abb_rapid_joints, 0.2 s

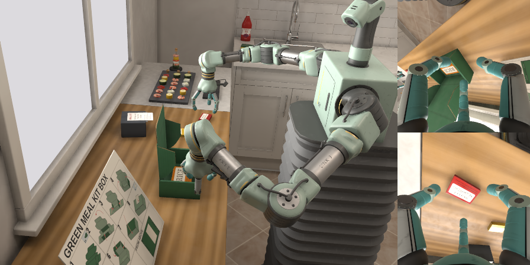R joints 72 61 -81 70 114 -97 -41, 515 -510 947, 0 1 -100, 20 98 1, 93, tips 0 -55 147, 47 27 147, -47 27 147. L joints 54 45 -42 100 126 -119 -6, 498 224 1031, 0 -40 -91, 1 91 -40, 54, tips 0 35 147, 30 -18 147, -30 -17 146. Torso joints 467. Base. Camera 456 1244 1765, 4 -88 -48, -100 -8 5
T_ROB_R: MoveAbsJ [71.8,60.9,-80.6,69.5,113.7,-96.8,-40.7], vmax, fine, tool0;
T_ROB_R: g_MoveTo 93.4;
T_ROB_R: Set_thumb [0.0,-55.0,146.5];
T_ROB_R: Set_index [47.2,27.2,146.7];
T_ROB_R: Set_middle [-47.4,26.9,146.8];
T_ROB_L: MoveAbsJ [54.2,45.4,-41.9,99.5,126.4,-119.4,-6.0], vmax, fine, tool0;
T_ROB_L: g_MoveTo 54.0;
T_ROB_L: Set_thumb [0.0,35.1,146.9];
T_ROB_L: Set_index [30.3,-17.5,146.6];
T_ROB_L: Set_middle [-30.1,-17.4,146.4];
Set_torso [467.3];
Set_base [0.0,0.0,0.0];

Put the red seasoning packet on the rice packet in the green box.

T_ROB_R: MoveAbsJ [71.5,60.9,-80.1,67.3,113.6,-96.6,-42.8], vmax, fine, tool0;
T_ROB_R: g_MoveTo 93.9;
T_ROB_R: Set_thumb [0.0,-55.5,146.5];
T_ROB_R: Set_index [47.8,27.0,146.6];
T_ROB_R: Set_middle [-47.6,27.1,146.8];
T_ROB_L: MoveAbsJ [54.1,45.4,-41.8,99.5,126.3,-119.3,-6.1], vmax, fine, tool0;
T_ROB_L: g_MoveTo 54.1;
T_ROB_L: Set_thumb [0.0,35.9,146.4];
T_ROB_L: Set_index [30.6,-17.7,146.8];
T_ROB_L: Set_middle [-30.3,-17.4,146.4];
Set_base [0.0,-0.1,0.0];
